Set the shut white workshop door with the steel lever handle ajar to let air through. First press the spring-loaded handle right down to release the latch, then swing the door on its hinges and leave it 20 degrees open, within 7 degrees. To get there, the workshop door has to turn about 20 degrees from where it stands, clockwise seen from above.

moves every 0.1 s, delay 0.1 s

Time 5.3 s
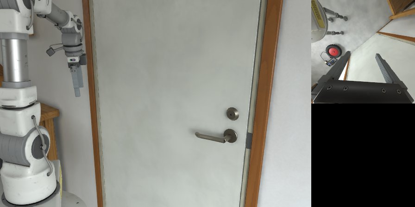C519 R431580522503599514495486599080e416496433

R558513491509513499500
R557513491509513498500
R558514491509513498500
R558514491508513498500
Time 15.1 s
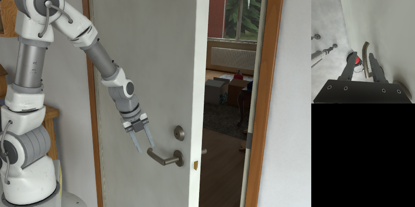C519 R492619481529592525590465526037e434497422

R494490496
R493491495
R493491495
R492491495
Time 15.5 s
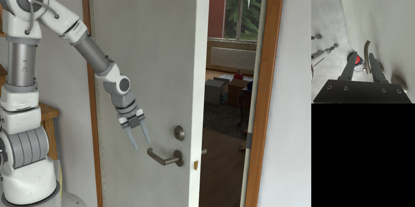C519 R490615479529592525590465526037e427496421

R493490495
R491488494500500500540
R489484492500500500540
R490484492500500500540e498506463
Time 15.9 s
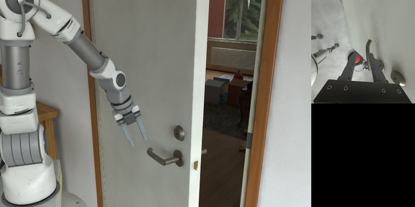C519 R486611477529593525590465526037e425496412

R494491495500500500540e500505477
R498498499500500500540e501502492
R499501501500500500529
R500500500
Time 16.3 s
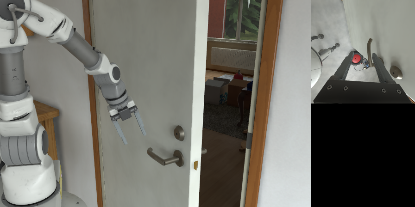C519 R483607475529592525590465526058e424498403

hold
hold
hold
hold
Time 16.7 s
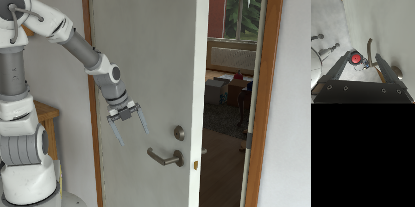C519 R483607475529592525590465526079e424498402

hold
hold
hold
hold
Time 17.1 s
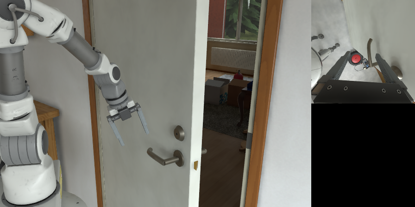C519 R483607475529592525590465526079e424498402

hold
hold
hold
hold
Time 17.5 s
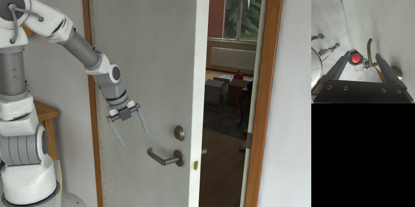C519 R483607475529592525590465526079e424498402

done
